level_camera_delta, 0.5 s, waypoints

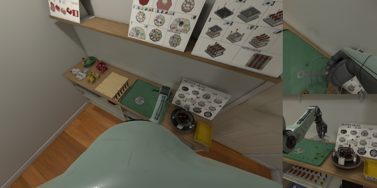R 212 775 508, 1 100 0, 48 0 88, 11, tips 19 41 148, 31 70 149, 8 72 149, -13 51 68. Base. Camera 1807, 0 83 56, 100 0 0

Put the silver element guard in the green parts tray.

R380571625502493500489t502517495i498492497m500491496r500500500 B500500500
